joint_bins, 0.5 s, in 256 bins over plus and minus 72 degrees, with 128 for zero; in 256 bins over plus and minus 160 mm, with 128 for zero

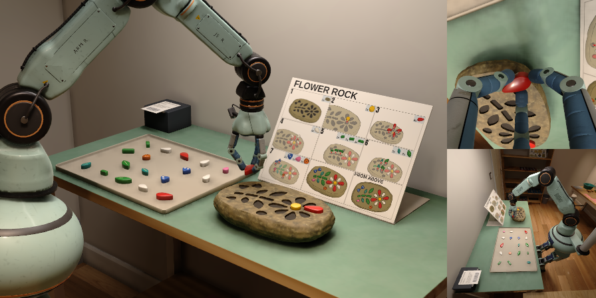R joints 28 33 94 6 47 15, 454 -250 101, 0 1 -100, 68 -73 -1, 23, tips 0 -19 147, 17 10 146, -18 10 146. Torso joints 260. Base. Camera -817 -1281 753, 70 62 -35, 66 -75 0

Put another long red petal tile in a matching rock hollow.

146 143 102 130 141 99 15 128 128 128 128 128 129 128 127 128 128 128 128 128
